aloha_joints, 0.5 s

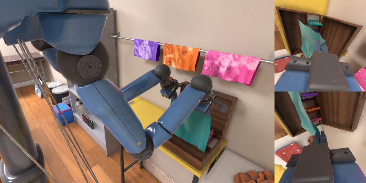R joints 10 19 114 9 -99 -101, 611 -275 274, 57 5 -82, 82 7 57, 6. L joints -39 31 94 -24 -97 125, 595 -90 274, 57 5 -82, 81 7 58, 6. Torso joints 795. Base. Camera -42 -568 693, 55 71 -44, 79 -61 1
[-0.686, 0.539, 1.639, -0.414, -1.697, 2.190, 0.06, 0.174, 0.331, 1.992, 0.153, -1.728, -1.763, 0.07, 0.795, 0.000, 0.000, 0.000]

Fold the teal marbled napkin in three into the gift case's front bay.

[-0.672, 0.519, 1.590, -0.406, -1.630, 2.207, 0.00, 0.167, 0.308, 1.940, 0.148, -1.651, -1.770, 0.00, 0.795, 0.000, 0.000, 0.000]
